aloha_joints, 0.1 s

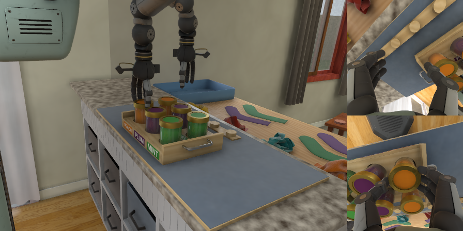R joints 98 -4 -109 101 -69 4 114, 396 85 124, 1 0 -100, 17 99 0, 66, tips 0 -43 145, 23 35 146, 0 40 147, -23 34 146. L joints 112 14 -136 80 -53 28 -159, 620 149 164, 0 0 -100, -72 -70 1, 86, tips 0 53 145, 23 -51 146, 0 -51 147, -23 -51 146. Torso joints 841. Camera -21 -736 399, 52 78 -34, 84 -54 4
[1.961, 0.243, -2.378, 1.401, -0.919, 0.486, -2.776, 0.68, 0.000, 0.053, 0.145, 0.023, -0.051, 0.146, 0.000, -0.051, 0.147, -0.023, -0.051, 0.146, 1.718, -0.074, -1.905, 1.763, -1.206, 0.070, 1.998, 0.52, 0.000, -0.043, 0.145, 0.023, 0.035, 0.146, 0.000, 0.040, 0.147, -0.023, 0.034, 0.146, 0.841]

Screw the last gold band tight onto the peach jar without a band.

[1.960, 0.242, -2.379, 1.398, -0.918, 0.487, -2.777, 0.69, 0.000, 0.054, 0.144, 0.023, -0.051, 0.146, 0.000, -0.051, 0.147, -0.023, -0.051, 0.146, 1.680, -0.067, -1.879, 1.751, -1.246, 0.044, 2.468, 0.40, 0.000, -0.023, 0.142, 0.023, 0.025, 0.145, 0.000, 0.025, 0.145, -0.023, 0.024, 0.145, 0.841]
